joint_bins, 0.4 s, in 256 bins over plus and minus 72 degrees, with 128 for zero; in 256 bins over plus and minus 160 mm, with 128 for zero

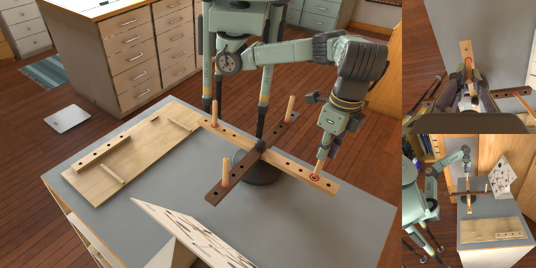R joints -75 110 75 75 74 108 119, 684 319 185, 0 0 -100, 82 -57 0, 13. Torso joints 578. Base. Camera 1224 162 685, -71 -22 -67, -27 96 -2

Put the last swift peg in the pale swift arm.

127 127 128 129 128 127 128 16 128 128 128 128
